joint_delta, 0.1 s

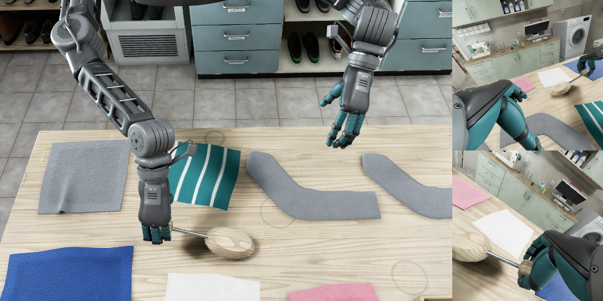R joints 79 4 -80 43 -131 62 -131, 761 -41 107, 0 0 -100, 100 -7 0, 31, tips 16 22 124, 21 69 125, 4 68 125, -13 67 122. L joints 41 57 -18 101 71 -79 28, 582 339 238, -2 -35 -94, -100 3 1, 96, tips 15 12 123, 21 -106 124, 4 -106 125, -13 -107 122. Torso joints 540. Base. Camera 1162 93 932, -59 1 -80, 4 100 -2

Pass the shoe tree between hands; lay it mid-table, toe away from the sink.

R539446510442520523481486t501516496i500491498m500496498r500497499 L528431497397533529465500 B500500500
